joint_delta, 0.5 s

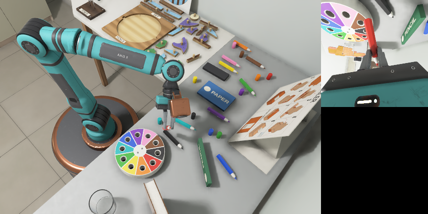R joints -10 -14 115 -46 77 78, 543 -72 162, 20 -67 -71, 87 45 -18, 19. Base. Camera 704 -513 1027, -22 50 -84, 92 39 -1

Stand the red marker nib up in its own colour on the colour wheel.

R551496578275484713494 B500500500
